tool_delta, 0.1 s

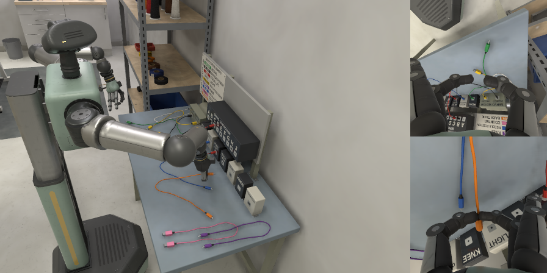R 79 948 998, 23 94 25, 6 -27 96, 0, tips 0 -11 129, 23 89 140, 0 7 131, -23 80 144. L -442 871 1491, 36 92 -14, 15 9 98, 16, tips 0 18 129, 23 -101 131, 0 -16 130, -23 -103 129. Base. Camera 1020, 4 59 81, 100 -8 0

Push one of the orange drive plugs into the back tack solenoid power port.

R513532511491505486499t500506497i500500500m500489493r500499500 L500500500500500500499t500500500i500498498m500499500r500499500 B500500500
